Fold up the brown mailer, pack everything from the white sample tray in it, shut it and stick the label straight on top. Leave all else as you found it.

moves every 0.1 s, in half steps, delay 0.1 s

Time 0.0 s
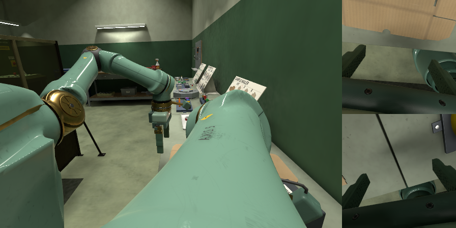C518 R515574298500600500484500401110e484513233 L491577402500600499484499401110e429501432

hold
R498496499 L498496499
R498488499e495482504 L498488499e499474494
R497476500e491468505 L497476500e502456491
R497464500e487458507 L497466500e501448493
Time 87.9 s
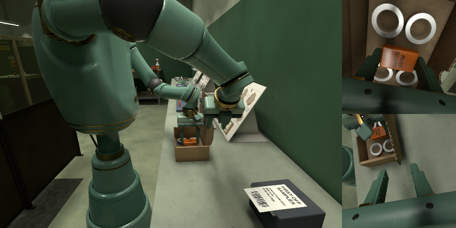C518 R536560397497581558600504500040e487482327 L519596439499600500400499500059e479540500

hold
hold
hold
hold
hold
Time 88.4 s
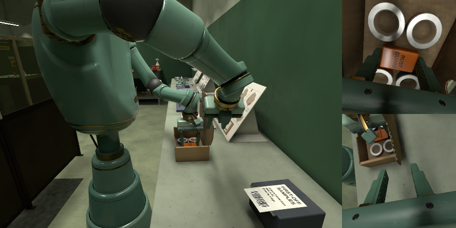C518 R536559397497581559600504500040e487482327 L519600440500600499400500500059e478541500

L500500500500500500510
L500500500500500500509
hold
hold
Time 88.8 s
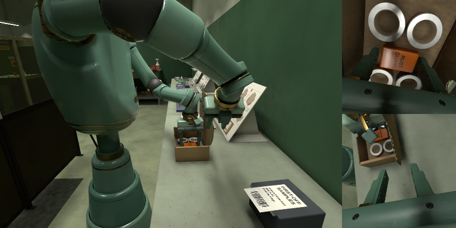C518 R536560397497581559600504500040e487482327 L519600440500600499400500500068e478541500

L499488502
L499468502
L499442514
L500414543
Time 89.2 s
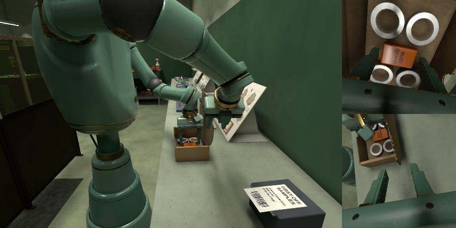C518 R536560397497581559600504500040e487482327 L519593441500600499400500500068e478541502

L500408576493500499500
L499422603480500497500
L500438618467500497481
L500446624460500497500e440490640
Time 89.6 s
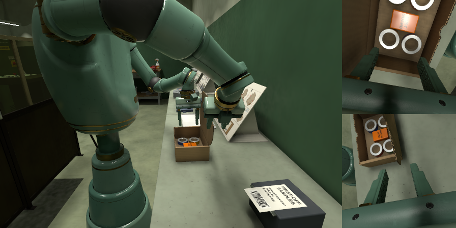C518 R536560398497581559600504500040e487482327 L519576461503599485400502500050e474540525

L514444617456500499490e434482621
L532442606453502499500e447476595
L559444574452502503500
L588450527456500511500
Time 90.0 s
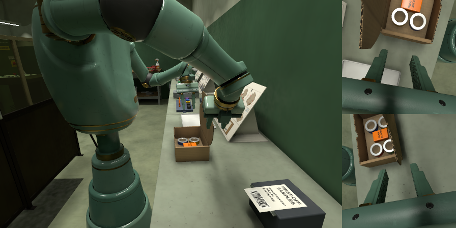C518 R536559398497581559600504500040e487482327 L525564482503588453400503500040e465536544

L582462498469500514500
L542482492487500507500
L508494496496500502500
hold
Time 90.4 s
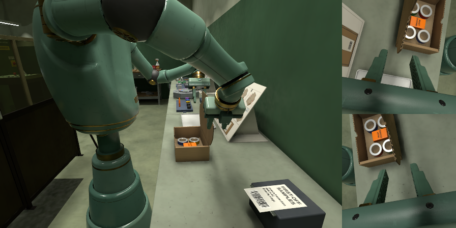C518 R537560397497581559600504500040e487482327 L536560481497581441400496500040e473533542

hold
R497528520 L499530479
R495556539 L497558458e489534456
R494560541 L497562455e488534450
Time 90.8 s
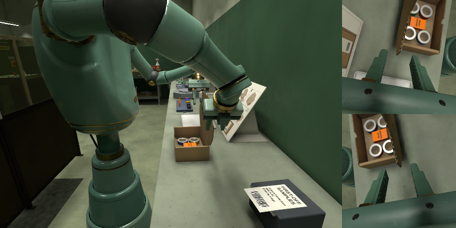C518 R536565402497581559600504500040e489485330 L536566477497581441400496500040e472536538

R497546533500500500460 L497548465501500498460
R497526520 L496528479
hold
R496502502
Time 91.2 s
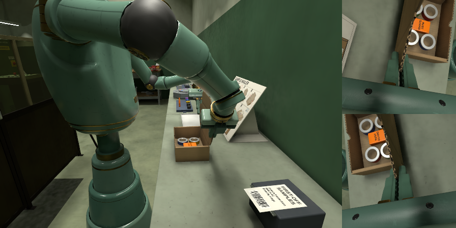C518 R536572406497581559600504500002e491489334 L536572472497581441400496500002e471539533

R496502502500504500500 L499498502500496500500
R492502501499520502500 L494498501500480500500
R488502503497536500500e497472490 L490498500500464500500
R488502503497538500500e499468492 L490498497501462498500
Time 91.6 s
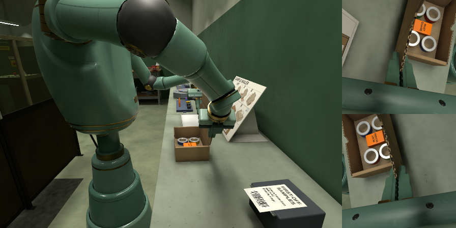C518 R535572406503581558599503490002e490488332 L535572472503581441401496490002e469540533

R493502502499534502500e502472497 L492498497500468500500
R498502503498532503500 L498498496502470501500
R499504502498532503500e519458517 L499498494500470500500
R496504502499532502500e517470518 L499498494501468498500
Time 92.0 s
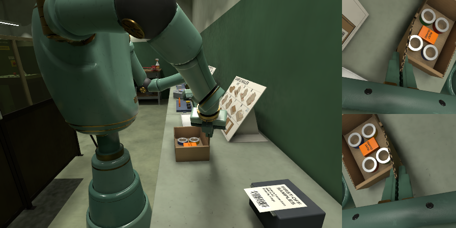C518 R533571407519582555593503463002e492479333 L534572472519582445407496463002e460544533

R495504506498532503500 L498498493501466498500
R497504508498536503500 L499500492500466500500
R498504506499538502500 L497498490501466498500e471518472
R499504507499540502500 L499498489501462498500
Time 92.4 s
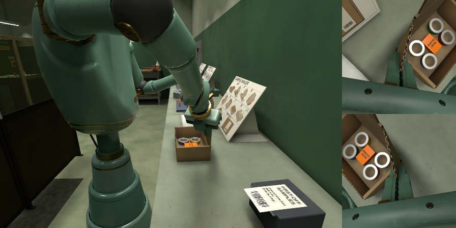C518 R532571408532582547581503441002e488485329 L533572471532582453420497440002e454547529

R501504511497552500500 L499500484503448500500
R502506517497568500500 L501500483503434500500
R503506520498574499500e515562539 L500500480504428498500
R507506521500574497500 L503500477502428497500
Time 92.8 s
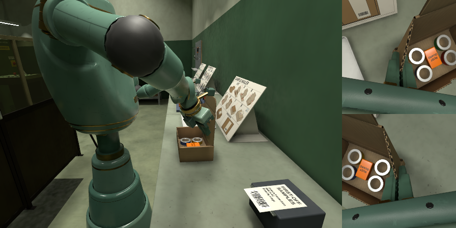C518 R532571411550583526545501411002e487499332 L533572468550582474456498410002e446552515

R511506521500572497500 L507502478502430497500
R511506521501570496500 L509502479501432496500e488500407
R511508519502560491500 L507502481501442493500e505498448
R509510515501548486500 L507506485500454487500e511498483
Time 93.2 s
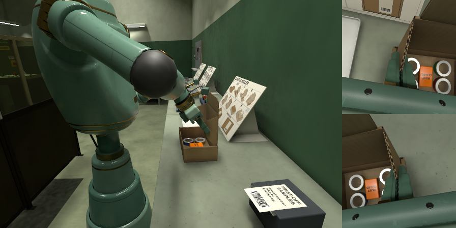C518 R534571415560580498497500400002e492511347 L535572463561579502504499400002e442553498

R498516509502530471500 L496512492500472474500e485502516
R486522502501514456500 L482518497499488459500e461504553
R475528496498502443500e465554513 L473524502502500446500e455502581
R476532494496494439500e455560513 L472530504504508442500e464496583
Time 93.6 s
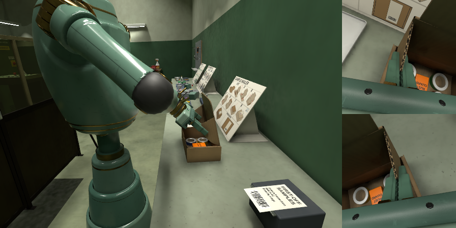C518 R532575417581558491485505401002e487522353 L532575462581557510516494402002e437553508

R481532493491488440500e441566508 L475532506508514443500e478494574
R482530491489488446500e444558510 L481532505510516447500
R488516493490492467500e468532508 L485522503506512469500
R495504496 L492510501502506491524
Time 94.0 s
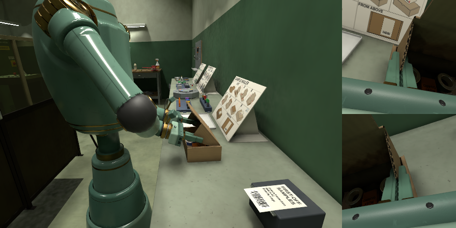C518 R528581416597525498497504400002e478532354 L529581463597523503504497400002e435552520

hold
hold
hold
L492498501
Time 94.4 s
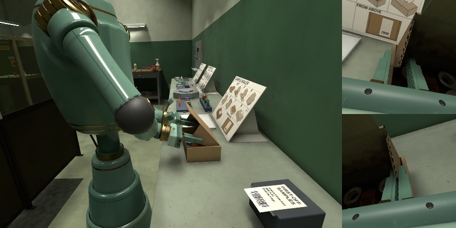C518 R528581416597526498497504400002e478532354 L528581463597524503504496400026e434552520

L457490500
L429480501503502502500
L446474511516518515503
L482472524530538530505e516472593
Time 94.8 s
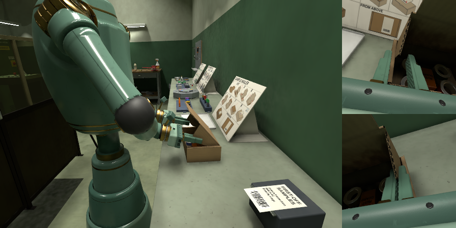C518 R528581415597526498497503400002e478532354 L518578464596529499499501400029e427550525

L503470538536548535500e553458614
L509468545537550537503e572446613
L508464542537550537500e585440599
L510460530536550538507e597440575
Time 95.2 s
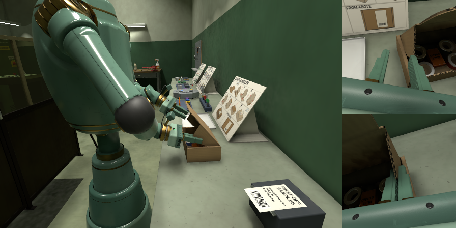C518 R528581415597526498497504400002e478532354 L519571472580556478461522411034e440540548

L517452513538550539500e613444544
L524442501538550539506
L533432493538550539500
L539430489538550539507
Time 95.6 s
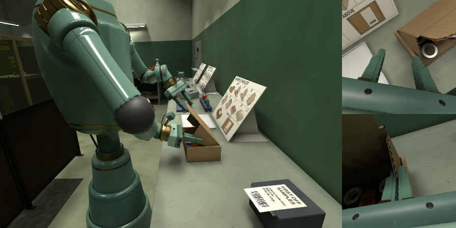C518 R528581415597526498497503400002e478532354 L522561474555579473429527435047e458531554

L538442484538550539500
L532458474538550539506
L523476444536546535500
L514488413531542532504
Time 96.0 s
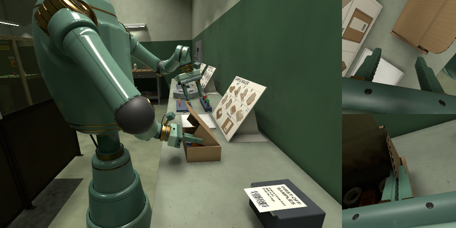C518 R528581415597526498497503400002e478532354 L530551467518597485404514477060e492517539

L508496388526536528500
L505498385523530523500
L502498426515518514500
L499498472
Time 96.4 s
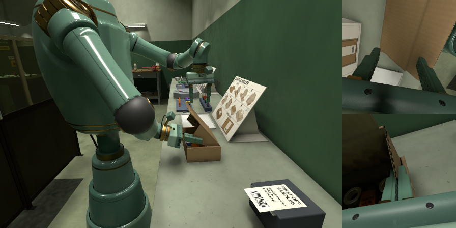C518 R528581415597526498497503400002e478532354 L531551447500600499400500499064e505510517

hold
hold
hold
hold
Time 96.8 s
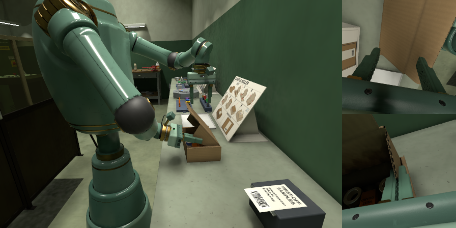C518 R528581415597526497496504400002e478532354 L531551446499600500400499500064e506509513

L478516486500498500500e492520491
L460536474500496500500
L457550480500496500500
L469558491500498497500
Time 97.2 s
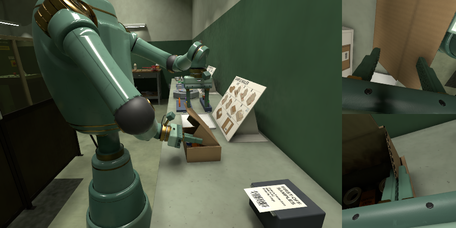C518 R528581415597525498497504400002e478532354 L526555442500600500400500498064e505512511

L484568498499498494500
L501570498499498484484
L514552501501500463500
L519528502502500446472e467540513
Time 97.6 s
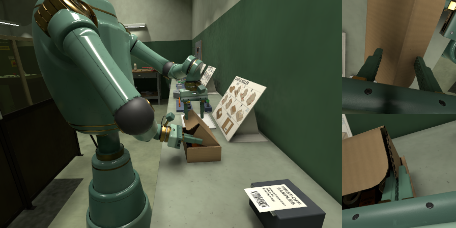C518 R528581415597525497496503400002e478532354 L525569441513599500401513498048e498523511

L513512503502500458500
L500510500499500484500
hold
R500498500498500499522 L499508502
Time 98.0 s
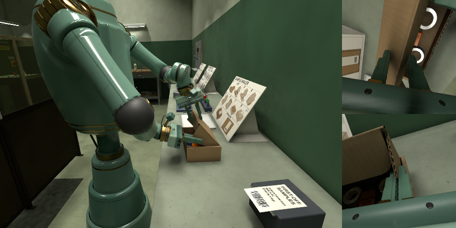C518 R528581415597525497496503400002e477532354 L527570442532595500405532497029e495526512

hold
hold
hold
R493498499
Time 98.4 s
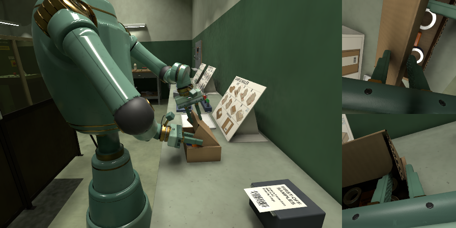C518 R528581415597524497496503400024e477532354 L526570442531595500405531497029e495526513

R456488501
R424478497497500500500e463516482
R435472463477496497500e475494460
R466468423454490495500e493464437 L500506503502500497500
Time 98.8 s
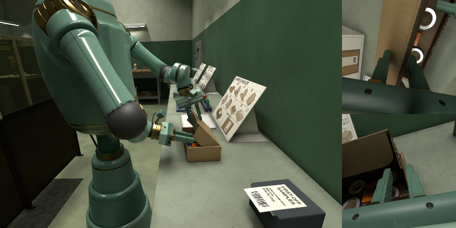C518 R518578414597525497497500400024e473534352 L526570442531595500405531497029e495526513

R488470392446488494500e500442419 L493518502503500480500
R496476378446488494500e498428415 L483530502502500461500
R504486384442486493500e493432424 L478538503501500453500
R512494396436486491500e482444435 L479540501502500451500
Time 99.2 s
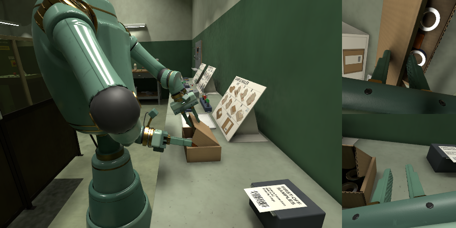C518 R515572389598518498506457410024e472520333 L523575441552585501415552498029e490531514

R527500412433486491500e476456449 L483542502502500451500
R540502425432486493500e479462461 L486538502501500460503
R551504434432484493500e485468471 L489524501500500503500
R559506437431484492500e488474476 L490506503499500547510
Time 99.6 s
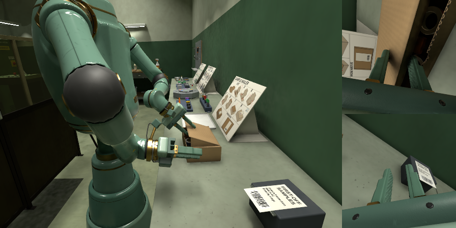C518 R523572372599512502511419443024e468511324 L520582441569572502428569498033e485535513

R557508436431484492500e487478480 L490498503498500572500
R553510432432484493500e488482483 L486500502497500576515
R541514423441488495500e485484483 L477506500498500572500
R530522415454490497500e484492488 L473516499498500564500
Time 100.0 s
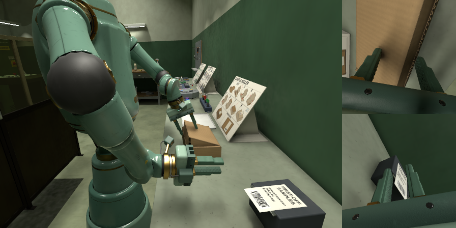C518 R535575357599508508509401489024e465508320 L517582442525597500403525497060e490531513

R519542401474494498500e488506499 L478528498499500544500
R513554401e499522512 L487536500500500523500
R505538438 L494526501
R500512477 L499506502500500503503
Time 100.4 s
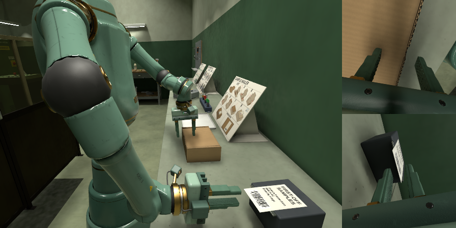C518 R538583340599508510508400502024e464510321 L514587441504600500400504498059e491531511

L499480502
L500450503500500503500
L516430505
L531426512500500503477
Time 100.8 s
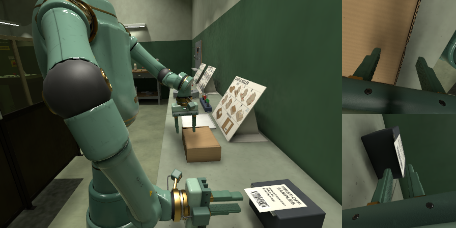C518 R538584339599508510508400501024e464511321 L515579442503600500400503498062e494527512

L555430520499500504500
L575438527499498504478
L588446530
L587454532500500503487
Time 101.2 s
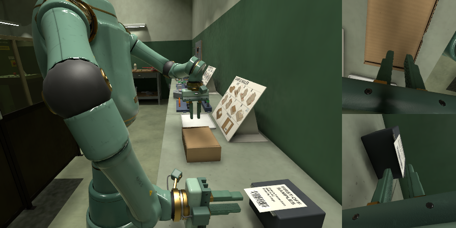C518 R538584339599508510508400501024e464511321 L528567446501600499400501497020e500520514

R500500500 L554472522e511480496
hold
L500500500
hold
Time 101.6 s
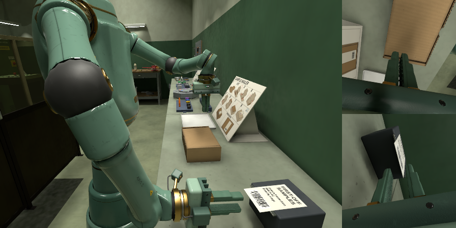C518 R538584339599508510508400501024e464511322 L537562450499600499400499497003e503515514

hold
hold
R528498504
R554496506
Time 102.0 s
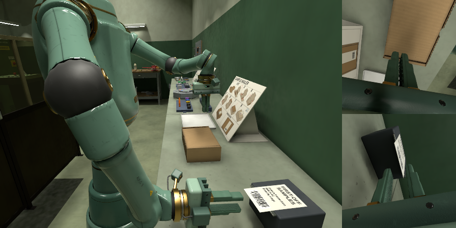C518 R539584339599509510509400501024e464511322 L537562450500600500400500497003e503515514

R555496507
R539500505499500502500
R520498500
hold
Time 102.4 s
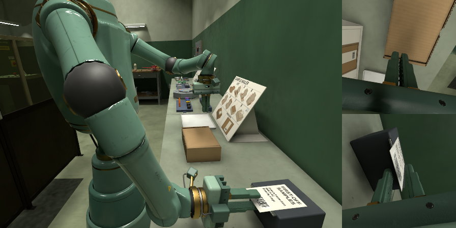C518 R549584340599509510509400501024e469512325 L537562450500600500400500497003e503515514

hold
R499500502500500500476
hold
R500500500
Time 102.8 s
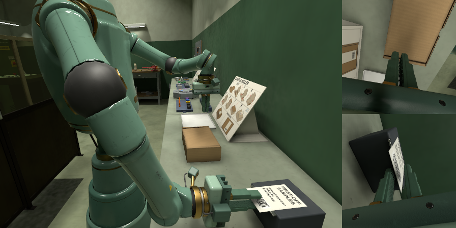C518 R549583340599509510509400501000e469512325 L537562450500600500400500497003e503515514

hold
hold
hold
R498472503
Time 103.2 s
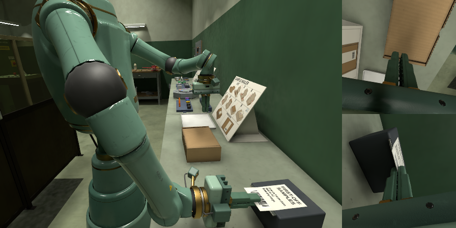C518 R549584340599509510509400501000e469512325 L537562450500600500400500497003e503515514

R495446514502502501500
R490436543500502503500e493452470
R489436573499502502500e497464480
R477460591499502502500e501490496
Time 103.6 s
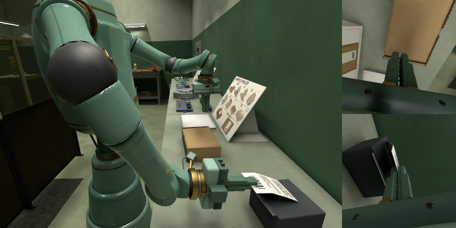C518 R548573346599510508510401501000e468505320 L537562449500600500400500497003e503515514

R463486600502502501500e507514511
R445498607502502501500e507532518
R434500608500502500500e504542524
R430500607499504502500e502550530
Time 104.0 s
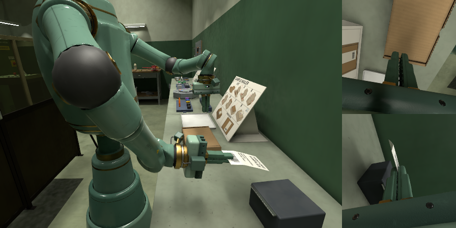C518 R539570367599512506512401501000e468506321 L537562450500600500400500497003e503515514

R431502609e502558540
R437502611500502500500e502566550
R445500614502502501500e504572561
R461502616502502501500e508572572
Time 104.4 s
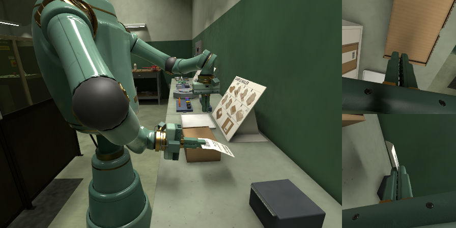C518 R523570394599513504513401501000e469522333 L537562450500600500400500497003e503515514

R475502617500502500500e509568583
R489506615e510560589
R497508612e510550591
R501510610e511542597
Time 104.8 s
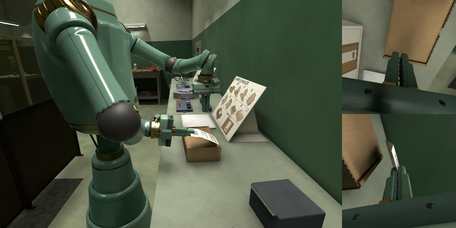C518 R520572419599513502513401501000e471535352 L537562450500600500400500497003e503515514

R505510602e510534591
R503508565500500503500e504518556
hold
hold
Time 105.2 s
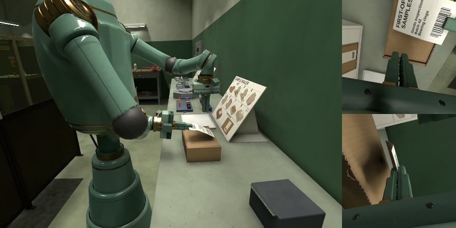C518 R521573433599514502514401501000e472540365 L537562450500600499400500497003e503515514

R500500497500498500500
R500502500 L501504493
R501516498 L503532457
R500532497 L505560418
